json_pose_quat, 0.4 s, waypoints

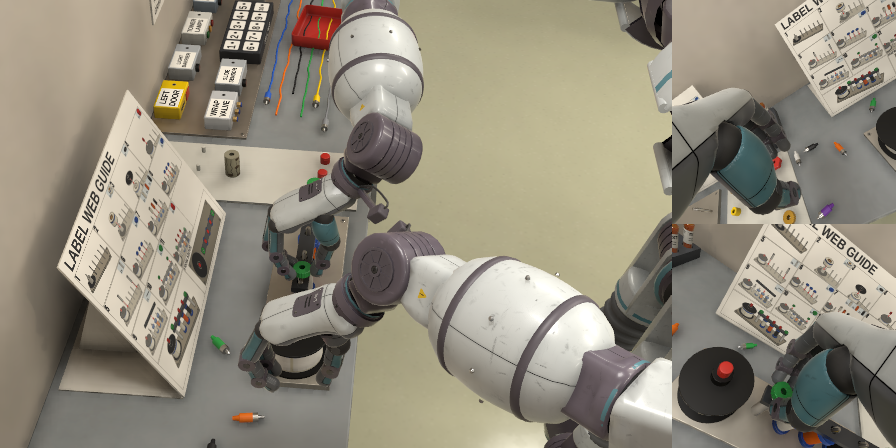R 564 118 986, 0 0 -100, 100 0 0, 18, tips 22 35 153, 34 73 154, 9 73 154. L 535 404 1076, 0 -1 -100, -100 -1 0, 44, tips 21 -26 153, 30 -90 155, 6 -90 154. Base. Camera 438 1240 2088, 5 -74 -67, -100 -8 2
{"right": {"position": [0.564, 0.118, 0.986], "rotation": [0.000, 0.707, 0.707, 0.002], "gripper": 0.018, "thumb": [0.022, 0.035, 0.153], "index": [0.034, 0.073, 0.154], "middle": [0.009, 0.073, 0.154]}, "left": {"position": [0.535, 0.404, 1.076], "rotation": [0.002, 0.709, -0.705, 0.003], "gripper": 0.044, "thumb": [0.021, -0.026, 0.153], "index": [0.030, -0.090, 0.155], "middle": [0.006, -0.090, 0.154]}, "base": [0.000, 0.000, 0.000]}

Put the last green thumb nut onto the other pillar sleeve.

{"right": {"position": [0.564, 0.118, 0.982], "rotation": [-0.001, 0.710, 0.704, 0.004], "gripper": 0.004, "thumb": [0.025, 0.059, 0.146], "index": [0.032, 0.061, 0.150], "middle": [0.008, 0.063, 0.150]}, "left": {"thumb": [0.022, -0.025, 0.153], "middle": [0.006, -0.089, 0.154]}, "base": [0.000, 0.000, 0.001]}
